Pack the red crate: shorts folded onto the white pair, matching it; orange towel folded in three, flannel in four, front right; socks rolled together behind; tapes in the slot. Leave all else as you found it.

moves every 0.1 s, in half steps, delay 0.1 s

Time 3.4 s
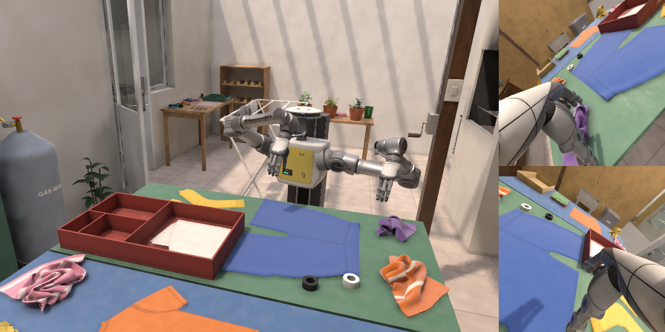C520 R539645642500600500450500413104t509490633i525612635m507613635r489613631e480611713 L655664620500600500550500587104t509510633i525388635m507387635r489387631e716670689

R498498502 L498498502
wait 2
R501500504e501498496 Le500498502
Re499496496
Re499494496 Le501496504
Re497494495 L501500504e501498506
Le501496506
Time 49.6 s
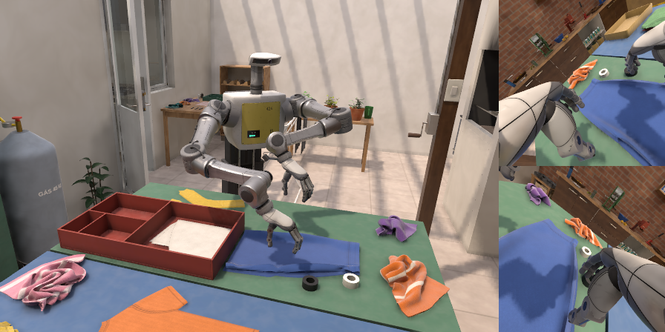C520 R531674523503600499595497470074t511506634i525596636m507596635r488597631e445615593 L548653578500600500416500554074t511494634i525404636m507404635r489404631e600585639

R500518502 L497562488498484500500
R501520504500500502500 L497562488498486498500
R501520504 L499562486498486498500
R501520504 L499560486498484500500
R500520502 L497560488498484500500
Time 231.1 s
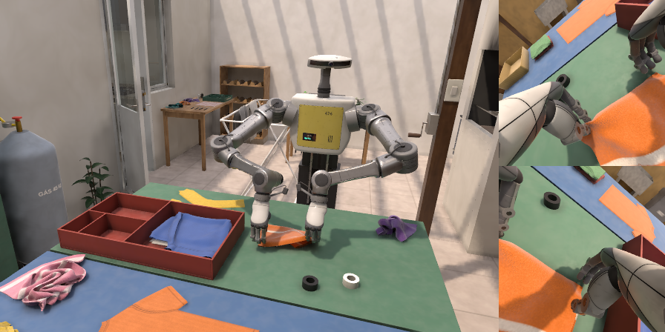C520 R517686562510594532472533410040t514523634i525579635m506578635r489579631e471621645 L562681550507597523529476593000t516463634i525447635m502448635r489450631e652605578

R500494500502500500500 L500490502t504466484
Lt504466484
Lt504466484
Lt504466484
Lt504466484
Rt500501500r500499500 Lt504466484
R500500502i500499500 Lt504466484
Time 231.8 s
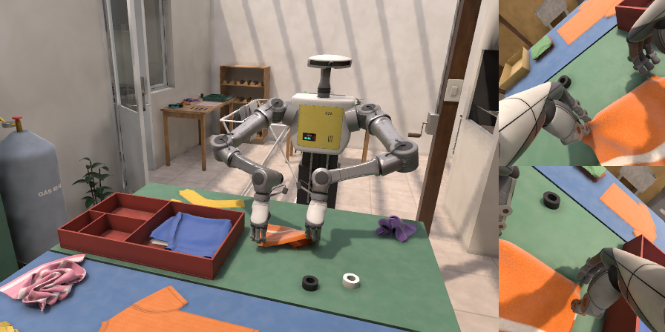C520 R517686562510594533472534410040t514523634i525579635m506578635r489579631e471619645 L562679550508597523529475593000t516463634i525447635m502448635r489450631e652604578

R500502502496500501500t500501500 Lt504466484
R503504503494500501500i500501500r500498500 Lt504466484
R503506503492500502500t500506499i500498500m500499500r500496500 Lt504466484
R502508502490500502500t500503500r500498500 Lt504466484
R502510502489500504500t500503500i500496500m500496500r500497500 Lt504466484
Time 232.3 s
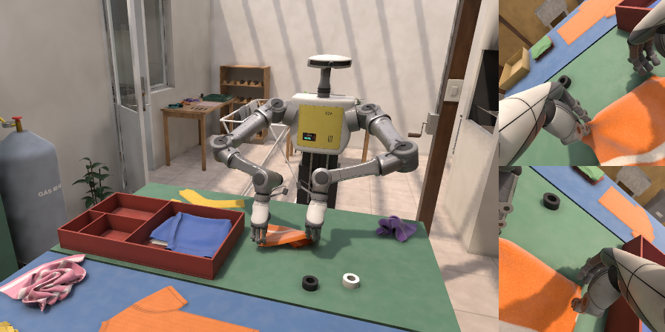C520 R517687562509596527472529408034t515527634i525577635m506578635r489575631e470621646 L562679550508597523529475593000t516463634i525447635m502448635r489450631e652604578

R503512503489500504500t500502500i500496500r500497500 Lt504466484
R503512503489500504500t500503500i500496500m500496500r500496500 Lt504466484
R502510502488500503500i500496500m500496500 Lt504466484
R505508503490500502500t500502500i500499500m500500501r500498500 Lt504466484
R503506503492500502500t501511497i499494498m500498499 Lt504466484
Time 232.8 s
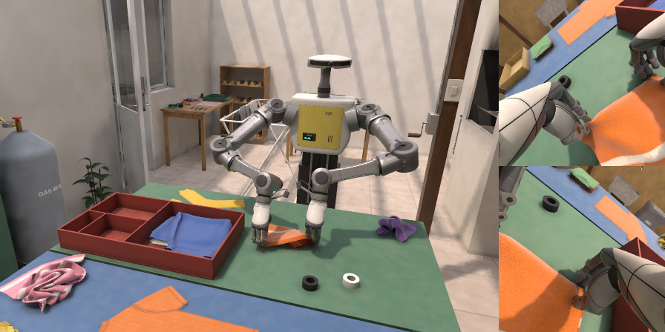C520 R517691561506598518471518406026t515530634i525572635m506572635r489571631e470625649 L562679550508597523529475593000t516463634i525447635m502448635r489450631e652604578

R502504502494500501500t500501500i500498500m500498500 Lt504466484
Rt500502500i500499500m500499500 Lt504466484
Rt500508498i500496499m500497499r500496500 Lt504466484
Rt500498501i500500501m500499501r500499500 Lt504466484
Rt500501500i500499500m500499500r500498500 Lt504466484
